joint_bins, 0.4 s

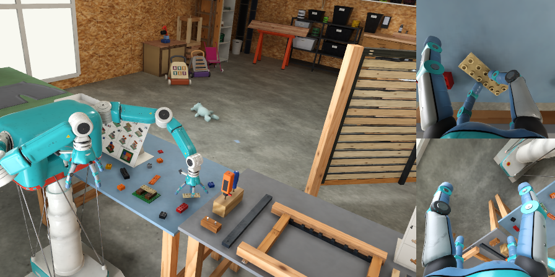R joints 96 45 -51 87 102 -115 -23, 458 -155 422, 0 0 -100, 0 100 0, 126, tips 0 -73 123, 72 0 123, 0 72 123, -72 0 123. L joints 79 58 -113 63 -64 52 146, 532 452 37, 1 -1 -100, -71 71 -1, 18, tips 0 15 123, 86 0 116, 0 -16 123, -86 0 116. Torso joints 433. Base. Camera 1330 -761 1129, -46 76 -45, 82 56 10

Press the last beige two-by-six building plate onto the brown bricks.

128 128 128 128 128 128 128 255 128 128 128 128 128 128 128 128 128 128 128 128 147 143 127 146 125 141 135 7 128 128 128 123 128 131 128 128 128 132 128 130 128 128 128 128
